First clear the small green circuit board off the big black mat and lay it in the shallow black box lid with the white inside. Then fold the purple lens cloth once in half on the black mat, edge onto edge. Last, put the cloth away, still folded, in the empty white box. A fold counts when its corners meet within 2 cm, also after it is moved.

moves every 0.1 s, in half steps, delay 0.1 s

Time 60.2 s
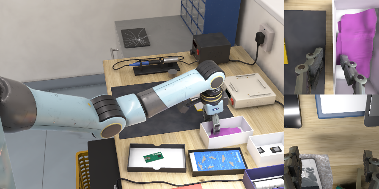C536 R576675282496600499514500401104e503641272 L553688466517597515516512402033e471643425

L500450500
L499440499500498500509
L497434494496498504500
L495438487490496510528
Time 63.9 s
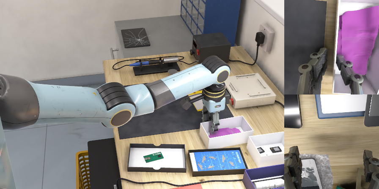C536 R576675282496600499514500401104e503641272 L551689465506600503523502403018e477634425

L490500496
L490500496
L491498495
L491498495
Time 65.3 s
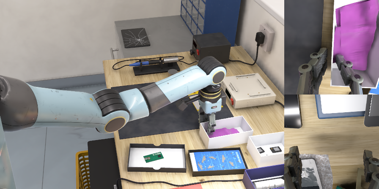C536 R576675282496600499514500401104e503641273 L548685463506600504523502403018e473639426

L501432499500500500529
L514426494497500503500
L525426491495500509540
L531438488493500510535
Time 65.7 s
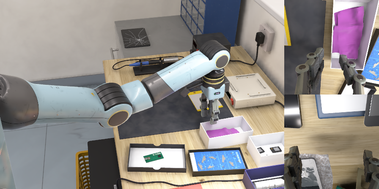C536 R576675282496600499514499401104e503641273 L551671462503600501523500403051e478631426

L525456491496500510500
L514478494
hold
hold
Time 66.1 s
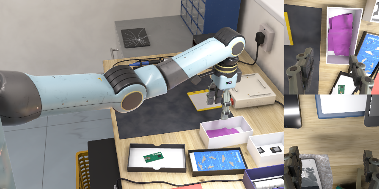C536 R576675282496600499514500401104e503641273 L554667461500600500523500403066e484621424

hold
L493508499501498496492
L486520498503496494480
L479532499504496493500
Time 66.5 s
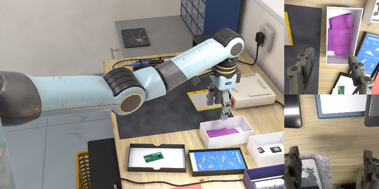C536 R576675282496600499514500401104e503641272 L553668460502600501524500403053e482626425

L477536501504496493485
L477538501504494493500
L482540499
L490544499503498497500
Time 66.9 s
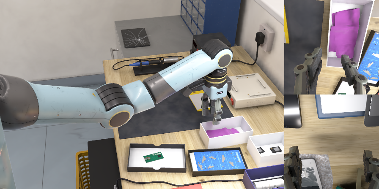C536 R576675282496600499514500401104e503641272 L549676460506600504527502404038e475637426

L496546499
L496546499
L497540500
L499534499
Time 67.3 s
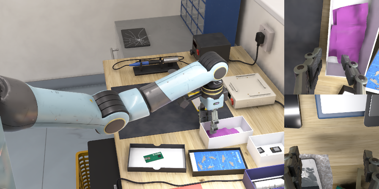C536 R576675282496600499514500401104e503641272 L548686460506600504527503404038e473640425

L500524500
L502512504500502500500
L503504508500506500500
L505498513500508500500
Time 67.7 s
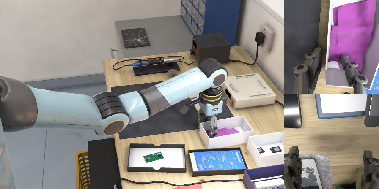C536 R576675282496600499514500401104e503641273 L549689462506600504525502403038e473640425

L503500514500508500500
L503498514500506500500
L505498513503506500500
L505498513501508501500
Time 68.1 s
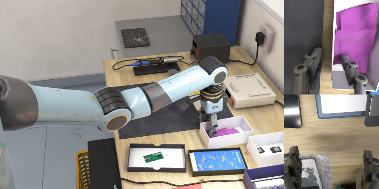C536 R576675282496600499514500401104e503641272 L550689464506600505520503402038e475637425

L503498511500508500500
L503496508
hold
hold
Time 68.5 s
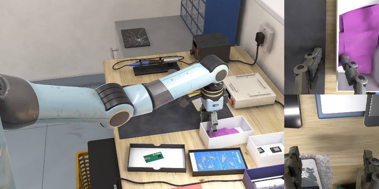C536 R576675282496600499514500401104e503641273 L550689466507600504517503402038e476635426

hold
L500486500
L500470500
L500450500
L499440499500500500507
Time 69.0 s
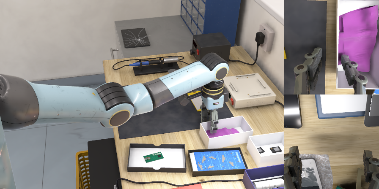C536 R576675282496600499514500401104e503641273 L550685466507600504517503402038e476634426

L501432496499498501500
L502432489499496504521
L505430477496494507500
L508432469495494509514
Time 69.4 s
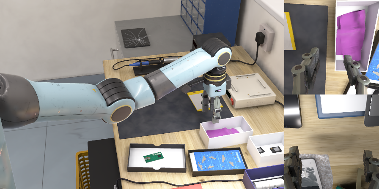C536 R576675282496600499514500401104e503641273 L551670463504600503520502402059e479630426

L506444473493494507500
L504462479
L501480490497498503500
hold
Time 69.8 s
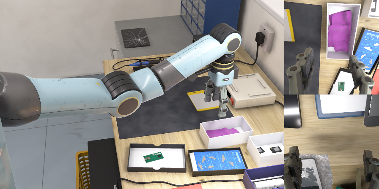C536 R576675282496600499514500401104e503641273 L552662459501600500522500403066e482625425

hold
hold
hold
L494512500501498499493
L493526502503498497483
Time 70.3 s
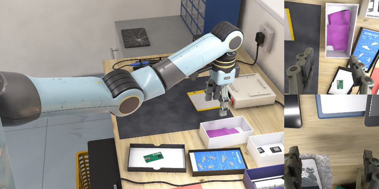C536 R576675282496600499514500401104e503641273 L552662459500600500523500403066e482625425

L489542503504496496500
L490546505504494493482
L487550505504494493500
L487548505504496493495
